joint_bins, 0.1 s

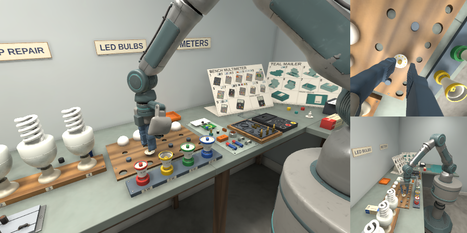R joints -35 39 98 1 44 -66, 494 329 49, -2 0 -100, -98 -18 2, 31. Torso joints 136. Base. Camera -42 502 385, 82 -43 -37, -48 -87 -6

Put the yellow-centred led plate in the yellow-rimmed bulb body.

128 128 128 128 128 128 88 128 128 128 128
